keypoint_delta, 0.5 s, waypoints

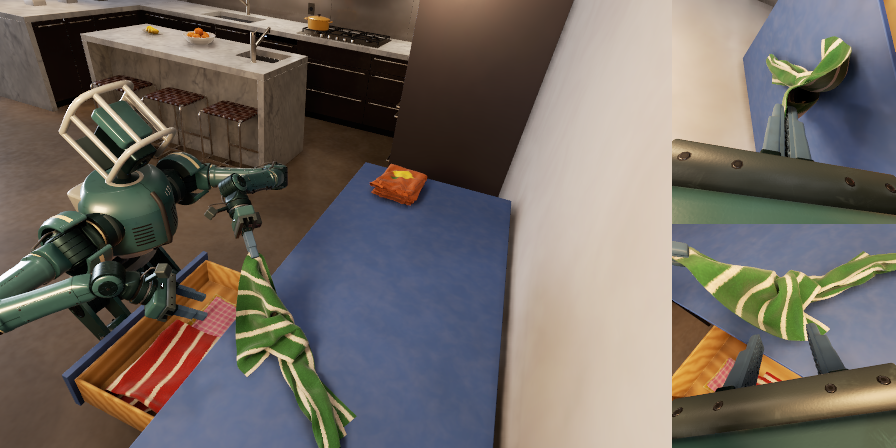R -254 735 664, 78 58 25, 30 1 -95, 50. L -153 698 823, 39 53 -75, -25 85 47, 2. Base. Camera 1761, 6 57 82, 100 -10 0

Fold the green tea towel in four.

R495511500500488512507488514 L529424509514502509518494506
